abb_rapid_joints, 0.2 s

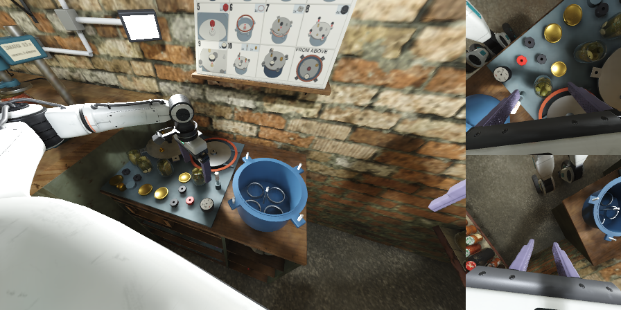R joints 111 60 -93 107 -75 101 -101, 421 -291 287, 0 0 -100, 51 86 0, 50. L joints 74 64 -83 107 81 -85 22, 431 324 93, 0 0 -100, 35 94 0, 128. Torso joints 317. Base. Head 25 46. Camera 143 34 567, 63 29 -72, 42 -91 0
T_ROB_R: MoveAbsJ [111.0,59.6,-93.1,107.2,-75.4,101.2,-100.8], vmax, fine, tool0;
T_ROB_R: g_MoveTo 49.8;
T_ROB_L: MoveAbsJ [74.1,64.3,-83.2,106.9,81.2,-84.5,22.0], vmax, fine, tool0;
T_ROB_L: g_MoveTo 128.0;
Set_torso [316.7];
Set_base [0.0,0.0,0.0];
Set_head [25.1,46.0];

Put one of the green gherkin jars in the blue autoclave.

T_ROB_L: MoveAbsJ [71.4,63.7,-84.1,105.9,79.3,-81.7,22.0], vmax, fine, tool0;
T_ROB_L: g_MoveTo 92.2;
Set_base [-0.1,0.0,0.0];
